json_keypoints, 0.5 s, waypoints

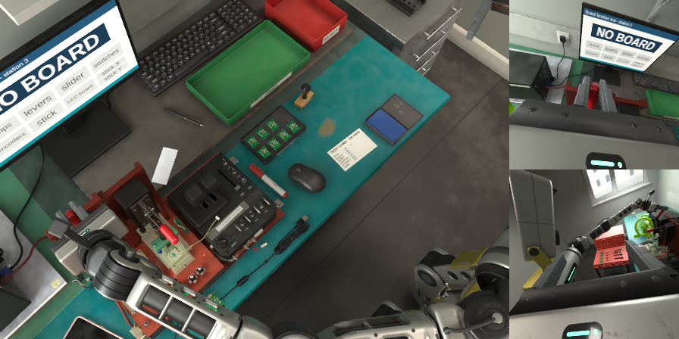R 308 -107 1373, -23 97 -10, 97 22 -14, 110. L 670 577 1171, 89 0 -45, 0 -100 0, 17. Camera 222 544 1997, 31 -29 -91, -69 -72 0
{"right": {"points": [335.5, -223.4, 1385.0, 244.8, -121.5, 1382.3, 370.4, -93.1, 1364.7]}, "left": {"points": [563.0, 577.0, 1225.2, 670.2, 558.6, 1171.2, 670.2, 595.4, 1171.3]}}

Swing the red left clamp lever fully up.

{"right": {"points": [336.3, -223.5, 1384.8, 245.5, -121.6, 1382.2, 371.1, -93.2, 1364.5]}, "left": {"points": [567.9, 575.6, 1220.1, 676.0, 547.7, 1168.1, 676.0, 603.6, 1168.2]}}
